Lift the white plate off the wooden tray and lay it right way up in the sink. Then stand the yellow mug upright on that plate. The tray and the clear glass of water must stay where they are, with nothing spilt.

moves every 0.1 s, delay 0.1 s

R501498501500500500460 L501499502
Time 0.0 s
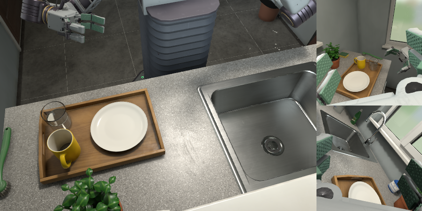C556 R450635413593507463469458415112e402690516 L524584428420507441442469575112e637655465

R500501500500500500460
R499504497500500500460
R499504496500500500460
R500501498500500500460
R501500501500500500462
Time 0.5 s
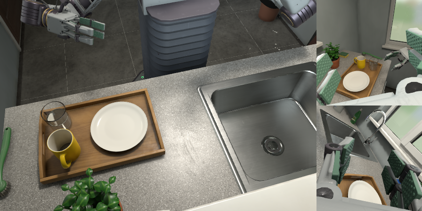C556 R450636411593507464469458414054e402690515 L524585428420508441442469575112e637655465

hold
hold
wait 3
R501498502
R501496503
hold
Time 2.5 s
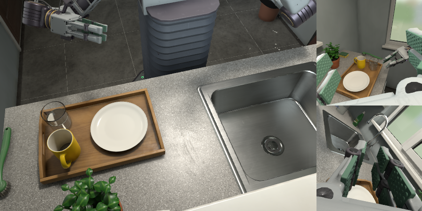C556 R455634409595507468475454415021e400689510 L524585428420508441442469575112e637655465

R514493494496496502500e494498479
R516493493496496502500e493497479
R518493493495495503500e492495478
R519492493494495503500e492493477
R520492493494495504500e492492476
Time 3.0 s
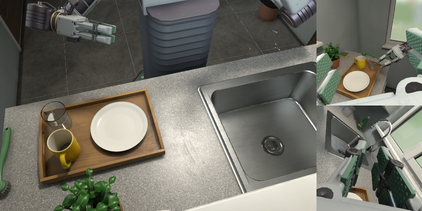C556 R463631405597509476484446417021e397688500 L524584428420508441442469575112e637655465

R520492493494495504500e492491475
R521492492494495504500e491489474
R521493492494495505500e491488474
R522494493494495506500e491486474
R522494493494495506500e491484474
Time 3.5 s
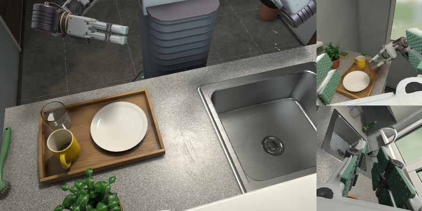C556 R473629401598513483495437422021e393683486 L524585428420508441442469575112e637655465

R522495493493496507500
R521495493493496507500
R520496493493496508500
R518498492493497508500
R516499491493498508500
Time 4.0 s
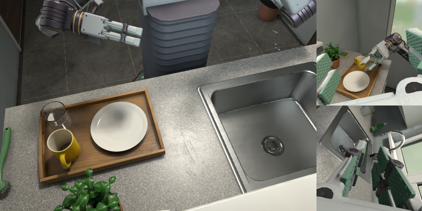C556 R485627396596526490512428432021e388673473 L524585428420508441442469575112e637655465

R514500491492498509500
R512500490492498510500
R509501489492499510500
R506502488493500510500
R502503488493500510500e493469490
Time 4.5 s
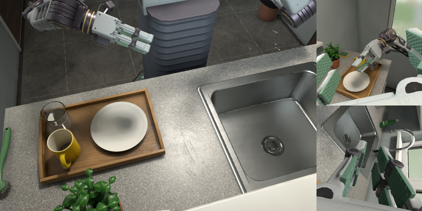C556 R491628390591540489527422443021e384658464 L524585428420508441442469575112e637655465

R499504487492501511500e492468494
R496505487492501511500e493466495
R493507487493502511500e494468497
R490510488494502511500e493469502
R490513491495502510500e495471503
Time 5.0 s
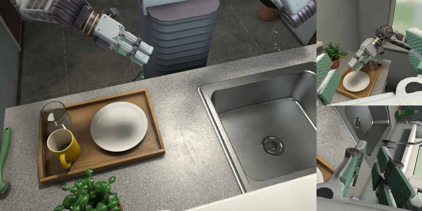C556 R489632382581555481542422453021e380641461 L524585428420508441442469575112e637655465

R490516494496501510500e495475505
R489519496497501509500e496478505
R488521498498501508500e496481508
R486522500498501508500
R484521500498501508500
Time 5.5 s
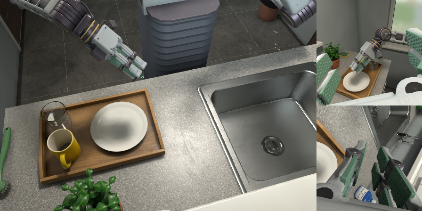C556 R483643378571566476553427456021e377627464 L524585428420508441442469575112e637655465

R482520501499502507500e496487509
R480519501499502507500e497490510
R478518501499502507500e497491511
R477518501500503506500e497490512
R477517502500503505500e498490512
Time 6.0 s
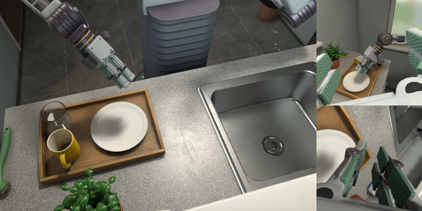C556 R474653377562573472560433457021e375617471 L524584428420507441442468575112e637655465

R476516503499503505500e498492513
R476515503499503505500e498493513
R476513504500503505500e499493511
R477513505501503504500e499494511
R478511504500503503500e499496511 L501498501
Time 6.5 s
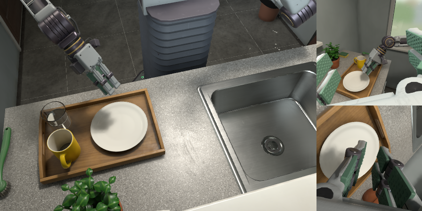C556 R459663377553578468563438453021e374612479 L524585428420508441442469575112e637655465

R478510505499503503500e499497512
R479509506500502503500
R481508506500503503500
R483508505500503503500e500498507
R485507505500502502500e499501508
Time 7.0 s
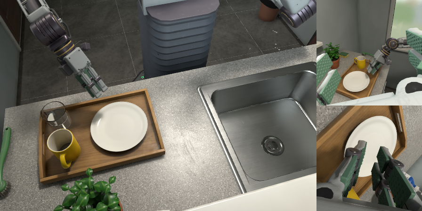C556 R448669379548581465563441450021e373608486 L524584428420508441442469575112e637655465

R486505505500502501500e500500506
R487505505500502501500e500499506
R489504505500502501500e500499505
R491503504e500500503
R494501504500501501500e500500502
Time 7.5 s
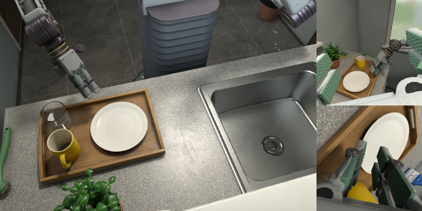C556 R441672381545581464563442448021e373607491 L524584428420508441442469575112e637655465

R496501503500501501500e500501500
R497500502e500501499
Re500501498
hold
R501498502
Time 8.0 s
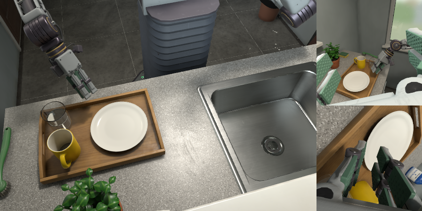C556 R439673381544582463562443447021e373607493 L524584428420508441442469575112e637655465

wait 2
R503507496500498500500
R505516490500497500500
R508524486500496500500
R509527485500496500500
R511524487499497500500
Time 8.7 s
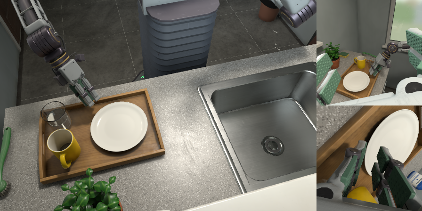C556 R440680377546582465564443449021e373610487 L524584428420508441442469575112e637655465

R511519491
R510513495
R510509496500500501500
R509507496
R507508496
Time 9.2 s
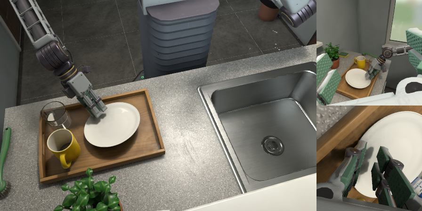C556 R446689372546582466566443452021e373617478 L524584429420507441442469575112e637655465

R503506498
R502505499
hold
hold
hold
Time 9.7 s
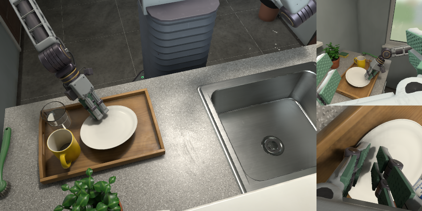C556 R447690371546582466566443452019e374618476 L524584428420508441442469575112e637655465

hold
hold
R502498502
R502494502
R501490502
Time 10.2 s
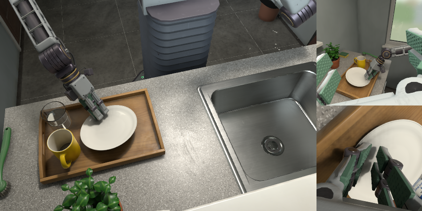C556 R447690371546582466566443452019e374618476 L524584428420508441442468575112e637655465

R500488503
R500488503
R499487502
R499485502500501500500
R498484503500503500500
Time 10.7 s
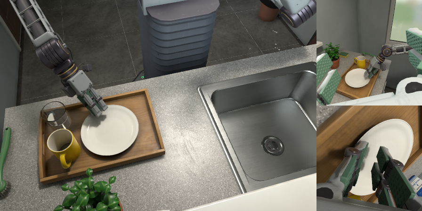C556 R447685371546582466566443451020e374617477 L524584428420508441442469575112e637655465

R495482505500504500500
R490481508500505500500
R483485512500506500500
R478490515500507500500
R478494514500506500500
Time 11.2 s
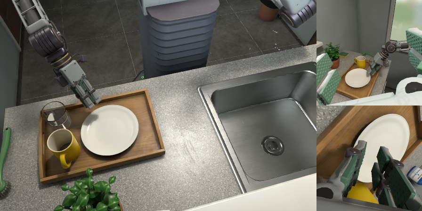C556 R441677375543582462561443445021e373611484 L524584428420507441442469575112e637655465

R482496512500505500500e500493518
R491498507500503500500
hold
R501499501
hold
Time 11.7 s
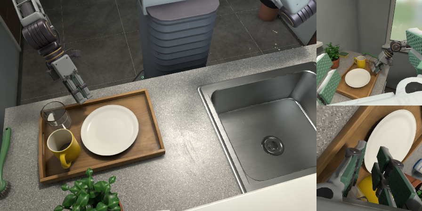C556 R434676378541582459558443442021e373607492 L524584428420508441442469575112e637655465

R501499501
R503505498
R506513495
R509520492
R510522490
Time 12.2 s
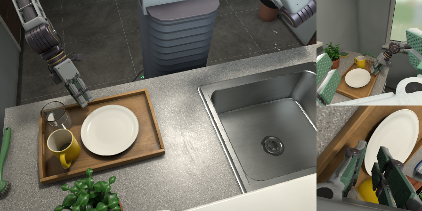C556 R436681377541582460558443442021e373608490 L524584428420508441442469575112e637655465

R510519491
R508514493
R507509495
R507507496
R506505496
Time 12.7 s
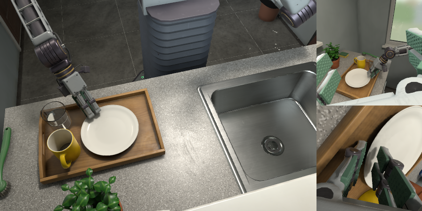C556 R440690372541582460558443442021e373613482 L524584428420508441442469575112e637655465

R504503497
R503501499
hold
hold
hold
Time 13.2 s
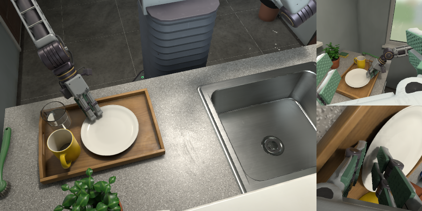C556 R441691371540582459558443442021e373615479 L524584428420507441442469575112e637655465

R502500500500500500479
hold
hold
hold
hold
R500499502501500500500
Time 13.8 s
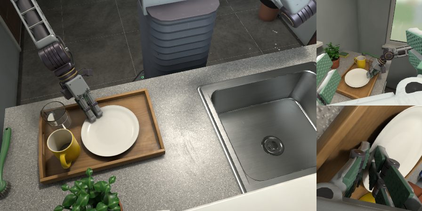C556 R442691370540582459558442442011e373615479 L524584428420508441442468575112e637655465

R500495502
R500488501
R501479500
R502473499
R504468498
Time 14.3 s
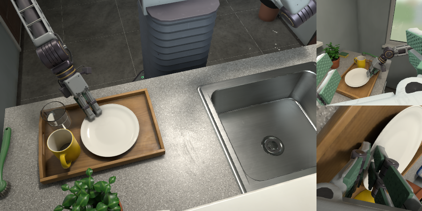C556 R442687370541581459557442443008e373615480 L524584428420508441442468575112e637655465

R506465496
R507461494
R508456494
R507454495
R507455495
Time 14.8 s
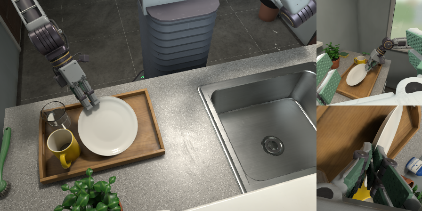C556 R444669367540582460558443441005e373615479 L524584428420508441442469575112e637655465

R506463496
R505472497
R503482498
hold
hold
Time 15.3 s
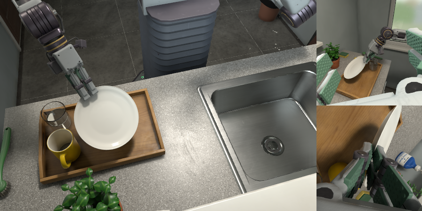C556 R447653365540583460558444441005e374618475 L524584428420508441442469575112e637655465

R501497502
hold
hold
R511497502
R523497502499499500500
R539498503500497500500
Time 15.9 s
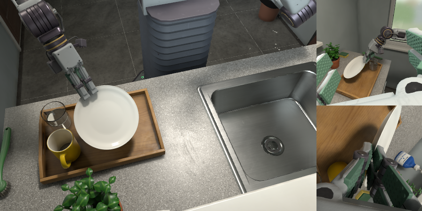C556 R448652365540582460558443441005e374618474 L524584428420508441442469575112e637655465

R549497503500497500500
R556497503500497500500
R558497504500497500500
R558497505500497500500e526525453
R559497505500497501500e529522454
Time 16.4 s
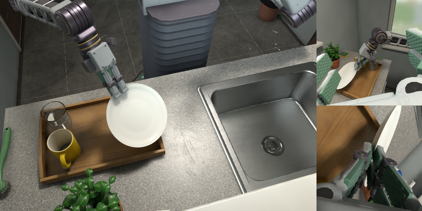C556 R470652366540584462561445443005e381631456 L524584428420508441442468575112e637655465

R559497504500496501500e534520454
R559497504501496500500e538517456
R558497504500497500500e542513458
R558497504500497500500
R559497505500497500500
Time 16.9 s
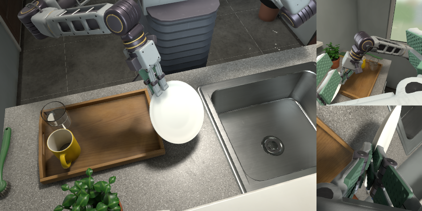C556 R504652368539586467566449445005e400640433 L524584428420508441442468575112e637655465

R558498505500497500500
R559498505500497500500
R558498504500497500500
R558500504500496501500
R557503503500497501500
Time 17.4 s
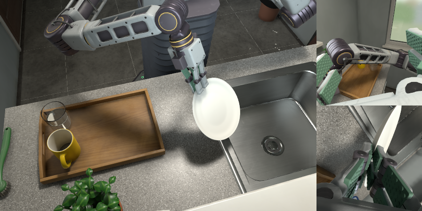C556 R535653371539587470570451448005e426643416 L524584428420508441442468575112e637655465

R557506502501497500500
R555509501501497500500
R552513500500497500500
R550517500500497500500
R545522498500497499500
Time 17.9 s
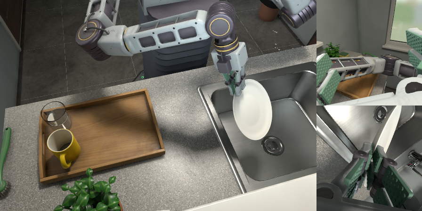C556 R565658371537589475575455451005e453641410 L524584428420507441442468575112e637655465

R541526496500498499500
R533531495500498500500
R528533495
R521535494499499499500
R516536494500499499500
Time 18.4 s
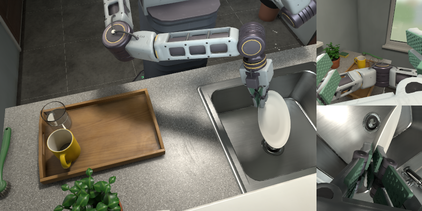C556 R586673370536590477578457454005e472644411 L525584428420507441442468575112e637655465

R513534493500498499500
R512532493e520514506
R511530494
R510529495500499499500
R507527495
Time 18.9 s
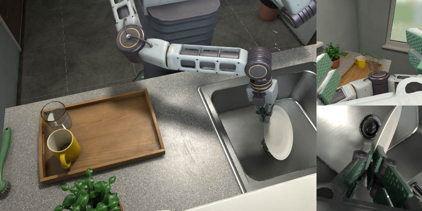C556 R595692366536591479579458455005e481650414 L525584428420507441442468575112e637655465

R505526496
R502525499
R497526501
R492525504500499500500
R489524505
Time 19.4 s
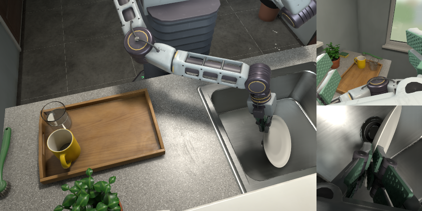C556 R599707365537591480579458456005e485655417 L525584428420507441442468575112e637655465

R487525507500500500500
R488526506
R490527507
R491526505
R493526505
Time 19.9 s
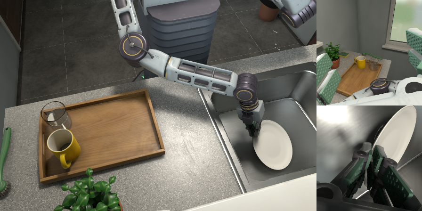C556 R593721367538590479579457456006e479662418 L525584428420507441442468575112e637655465

R495523503501500502500
R496520503
R497517502
R497514501
R498510501e508506505
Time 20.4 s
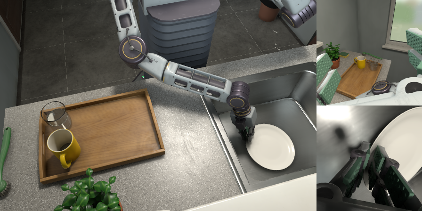C556 R591733369537591479579458456010e478666420 L525584428420507441442468575112e637655465

R499504501
hold
hold
R499503501501501501511
hold
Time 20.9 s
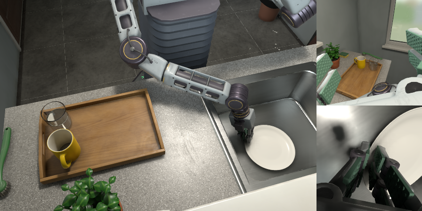C556 R591735369537590479579457456011e479668421 L524584428420507441442469575112e637655465

hold
hold
R499499502
R497494503
R495487504
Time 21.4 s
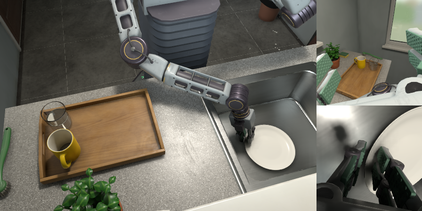C556 R591736369536591479579458456022e479668422 L525584428420507441442468575112e637655465

R494478503
R494474503
R496477503
R497482503
R498489501
